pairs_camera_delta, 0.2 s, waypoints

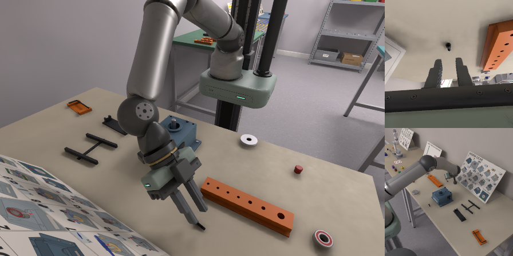R 8 170 406, 49 86 11, 62 -44 65, 24. Base. Camera 421, 4 -81 -59

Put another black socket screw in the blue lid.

position x=+0 y=+13 z=+10 rotation rx=+0.0 ry=-0.9 rz=-0.6
